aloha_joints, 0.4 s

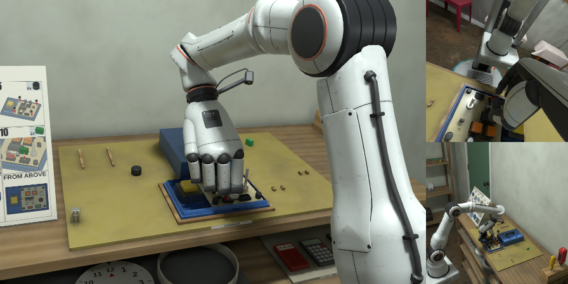R joints 5 23 90 -48 133 148, 480 -64 868, -6 -15 -99, -95 33 0, 1, tips 24 50 154, 25 84 157, 9 61 102, -14 57 91, -30 55 82. Torso joints 346. Base. Camera -108 389 1310, 75 -52 -41, -53 -84 9
[0.086, 0.405, 1.567, -0.834, 2.325, 2.582, 0.01, 0.024, 0.050, 0.154, 0.025, 0.084, 0.157, 0.009, 0.061, 0.102, -0.014, 0.057, 0.091, -0.030, 0.055, 0.082, 0.346, 0.000, 0.000, 0.000]

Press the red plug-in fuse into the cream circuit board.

[0.089, 0.407, 1.565, -0.835, 2.324, 2.580, 0.01, 0.024, 0.049, 0.155, 0.025, 0.083, 0.156, 0.009, 0.062, 0.105, -0.014, 0.057, 0.094, -0.030, 0.056, 0.085, 0.346, 0.000, 0.000, 0.000]
